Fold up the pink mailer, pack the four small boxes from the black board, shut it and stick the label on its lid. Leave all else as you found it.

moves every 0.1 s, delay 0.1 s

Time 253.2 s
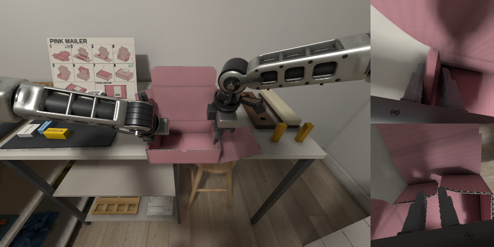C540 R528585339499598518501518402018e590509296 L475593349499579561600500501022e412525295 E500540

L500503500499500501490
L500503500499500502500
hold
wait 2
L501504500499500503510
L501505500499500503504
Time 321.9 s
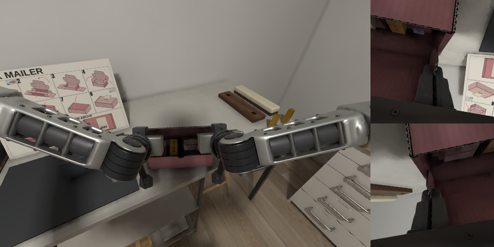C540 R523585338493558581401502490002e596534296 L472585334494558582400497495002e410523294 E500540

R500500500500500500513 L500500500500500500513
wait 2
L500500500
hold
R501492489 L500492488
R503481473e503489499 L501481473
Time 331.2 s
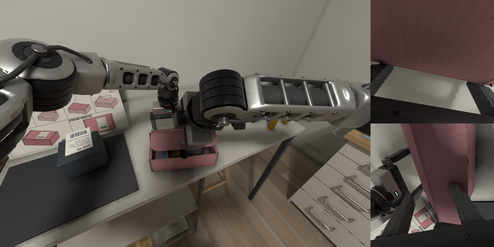C540 R500572326472580554512558420055e588536300 L487601358500600500401500486110e446521303 E500540

R499515508e499507500
R499514509499500500500e499507500
R499512510496500500500
R499514510494500500500
R499516507493501499500
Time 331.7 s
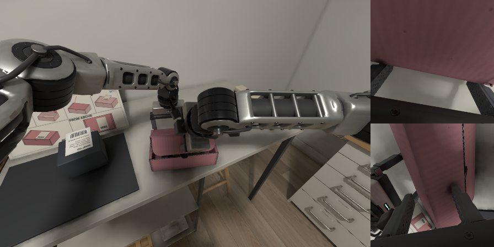C540 R500580330472582550512555417056e587539300 L487600358500600501401500486110e446522304 E500540

R500518503492500499500
R500518500491500499500
R500516500491500499500
R500512499486500498500
R501508497479500497500
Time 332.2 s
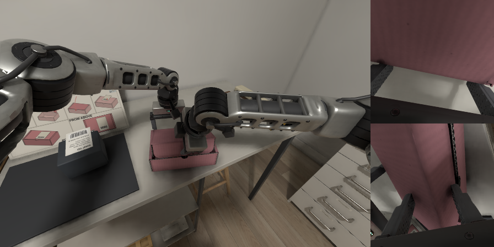C540 R500588330474590535513540409057e585541301 L487600358500600501401500486110e446522303 E500540

R501507496475500497500
R500507495476500497500
R500509494480500497500
R500510494484500498500
R500508495490500499500
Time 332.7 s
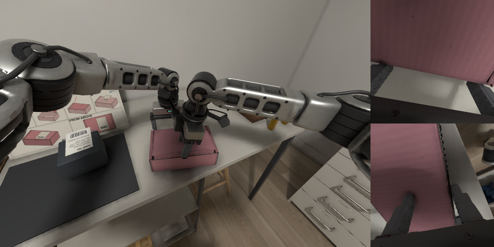C540 R500592328480598498514501401055e578543303 L487601358500600500401500486110e446522303 E500540

hold
hold
R500501499499500500500
hold
R500499499 L499498501
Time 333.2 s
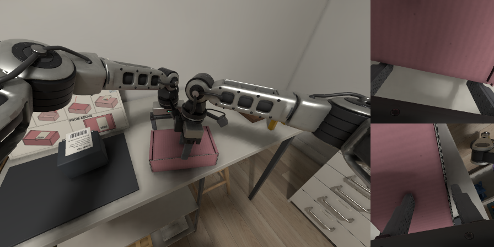C540 R500593327480598493514495401055e577543303 L487601358500600500401500486110e446522303 E500540

R500487499 L493481505
R500473499 L486462508500498500500
R499475500 L476455500499487499500
L468459487499474497460
L461465481499467496460
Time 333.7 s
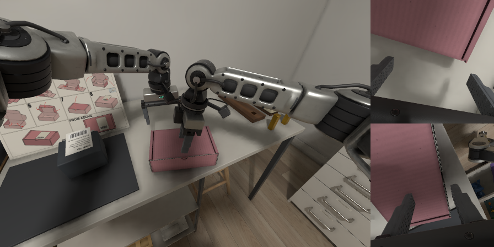C540 R500585327480598492514495401055e577539303 L478584357502600500405502468100e436511300 E500540

R500499500500501500475 L458470480498465496460e451476480
R504486501500508499500 L462479483498464497460e457486480
R508473504500517497500 L467487486498464497500
R509473505500525496500 L466491486498465497500e464497481
R506481506500532495500 L462491486498465497500e462499478
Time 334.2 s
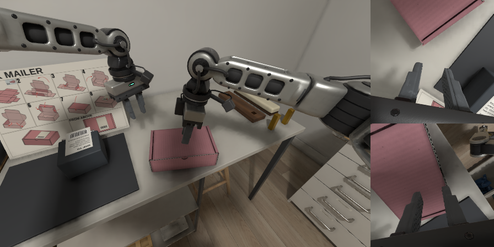C540 R502577328482598497491495401030e578534303 L458573348508600501445506417030e413503289 E500540

R504486506499535494500 L459493486498465497500e460504475
R503487506499536494500 L459493486498465496500e463504473
R503487506498536495500 L460495487496467493500e466507473
R503487507497536496500 L463496488493469488500e467517475
R503488507496536496500 L465499490490472483500e470523477
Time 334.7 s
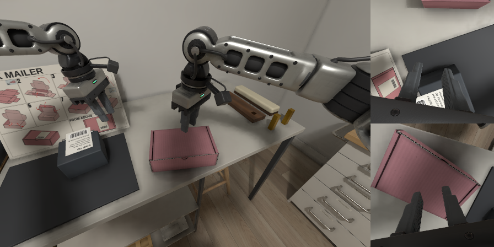C540 R504569332492600502431496427030e575527304 L437569341520598503505502400030e394507275 E500540

R503488507496536496500 L465501491488475480500
R502488507496535496500 L466501493488476478500
R502488506495535497500 L467500494488476477500
R502488506495536498500 L469500495489475477500
R501487506495536499500 L471501496489475478500
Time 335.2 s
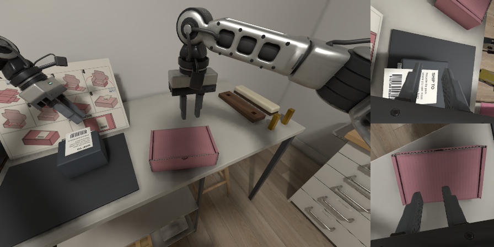C540 R506563335498600497401497486030e570522305 L419569337557582501544471415030e383518264 E500540

R501487506494536499500 L473502497488476478500
R501488506494535500500 L474504498488476477500
R501488507495535501500 L474508499489476477500
R500487507495536502500 L472511500489477477500
R499487507495536503500 L473514501489477476500
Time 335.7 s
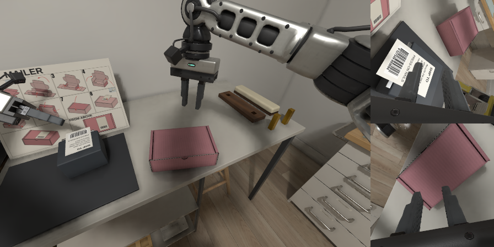C540 R506556339492599489413498550030e568519305 L404572336582554519555434448030e378528258 E500540

R499488508496536503500 L474515502489476476500
R500488508496536503500 L476515503489476476500
R500487508496535504500 L477514503489477477500
R500487508497535505500 L485510502493485485500
R500488508498534505500
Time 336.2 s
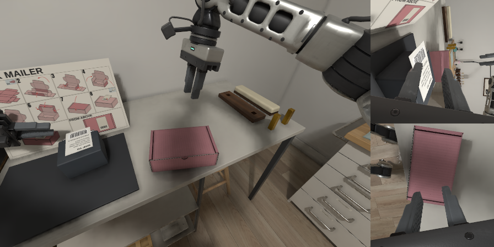C540 R506549343478597492463499593030e571517304 L393580336586525545536409482030e377536254 E500540

R500492506498523503500
hold
R499500500500501500500
hold
hold
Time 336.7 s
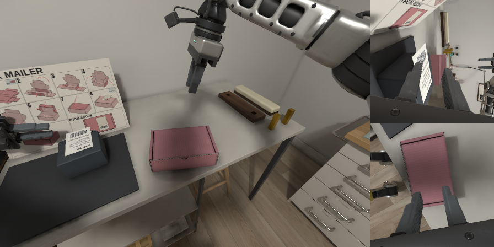C540 R505547344474597495482500598030e572516303 L392580337585525546536409482030e377536254 E500540

hold
hold
L504512504497499496500
L508522508494498492500
L510523509494498491500
L510515507496499492500
